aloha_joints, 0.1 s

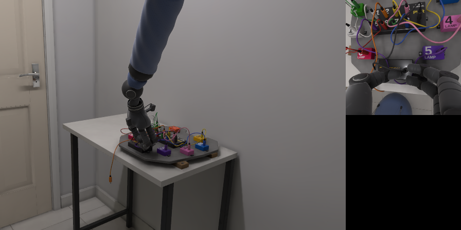R joints 79 79 -122 117 -28 -29 -133, 574 -516 882, 39 2 -92, -40 -90 -19, 11, tips 0 -17 159, 15 18 160, -15 16 159. Torso joints 913. Base. Camera -452 -1096 1335, 88 39 -27, 42 -91 6
[1.379, 1.386, -2.131, 2.045, -0.486, -0.513, -2.320, 0.07, 0.000, -0.017, 0.159, 0.015, 0.018, 0.160, -0.015, 0.016, 0.159, 0.913, 0.000, 0.000, 0.000]

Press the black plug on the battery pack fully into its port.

[1.375, 1.387, -2.134, 2.044, -0.475, -0.514, -2.327, 0.04, 0.000, -0.012, 0.159, 0.015, 0.017, 0.160, -0.015, 0.013, 0.160, 0.913, 0.000, 0.000, 0.000]
